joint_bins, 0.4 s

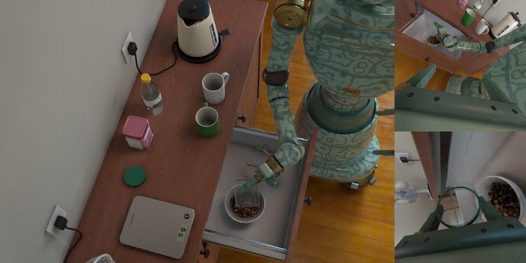R joints 15 7 -26 83 -38 -79 6, 538 -286 163, 69 -63 -36, -40 8 -91, 81. L joints 55 54 -46 131 -100 78 -35, 359 89 437, -9 -77 -63, -96 -11 27, 110. Torso joints 297. Camera 1108 -139 1808, -41 -20 -89, -28 96 -9

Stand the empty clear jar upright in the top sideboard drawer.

126 119 132 136 153 78 65 181 128 128 128 128 128 128 128 255 128
